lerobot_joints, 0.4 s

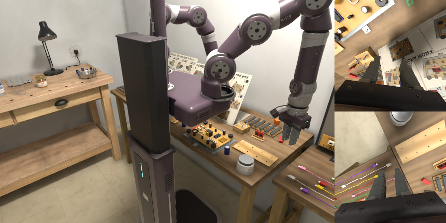R joints 49 39 11 130 -113 -1 80, 247 -402 154, 1 1 -100, 29 96 1, 24. L joints -28 8 77 78 55 5 -68, 363 9 120, 19 -17 -97, 66 75 -1, 47. Torso joints 805. Base. Camera -543 -687 678, 52 71 -47, 79 -61 -5
{"right_j1.pos": 49.4, "right_j2.pos": 39.0, "right_j3.pos": 10.5, "right_j4.pos": 129.9, "right_j5.pos": -112.9, "right_j6.pos": -0.8, "right_j7.pos": 80.4, "right_grip.pos": 25, "left_j1.pos": -28.2, "left_j2.pos": 7.7, "left_j3.pos": 77.0, "left_j4.pos": 78.2, "left_j5.pos": 55.0, "left_j6.pos": 4.6, "left_j7.pos": -67.5, "left_grip.pos": 50, "t1.pos": 804.7, "forward.pos": 0.0, "left.pos": 0.0, "turn_left.pos": 0.0}

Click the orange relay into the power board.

{"right_j1.pos": 49.3, "right_j2.pos": 39.2, "right_j3.pos": 10.3, "right_j4.pos": 130.0, "right_j5.pos": -112.9, "right_j6.pos": -0.8, "right_j7.pos": 80.4, "right_grip.pos": 25, "left_j1.pos": -37.5, "left_j2.pos": 24.7, "left_j3.pos": 62.6, "left_j4.pos": 71.4, "left_j5.pos": 52.8, "left_j6.pos": 4.6, "left_j7.pos": -62.0, "left_grip.pos": 50, "t1.pos": 804.7, "forward.pos": -0.1, "left.pos": 0.0, "turn_left.pos": 0.0}
